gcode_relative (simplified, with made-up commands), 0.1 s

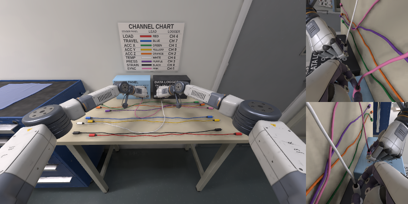R 797 -60 40, 74 1 -67, -1 100 0, 2, tips 18 35 106, 18 60 108, 6 45 63, -10 43 56, -22 41 51. L 797 78 41, 74 2 -67, -2 100 0, 3, tips 18 -34 106, 18 -58 108, 6 -45 64, -10 -42 56, -22 -41 51. Base. Head 0 34. Camera 139 0 433, 83 0 -55, 0 -100 0

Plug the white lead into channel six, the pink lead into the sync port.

T1 G91 G1 X2.0 Y-0.4 Z0.0 A0.0 B0.2 C0.2 S0.0
T2 G91 G1 X0.0 Y0.0 Z0.0 A0.0 B0.0 C0.0 S0.3
